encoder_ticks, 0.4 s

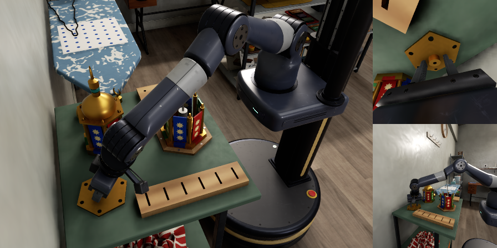R joints -27 72 35 -24 63 73, 711 245 21, 33 -24 -91, 60 80 0, 44. Torso joints 480. Base. Camera 671 752 683, -25 -68 -68, -94 34 0
1737,2869,2449,1773,2770,2884,44,480,0,0,2048

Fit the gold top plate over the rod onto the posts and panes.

1736,2870,2447,1772,2773,2883,0,480,0,0,2048
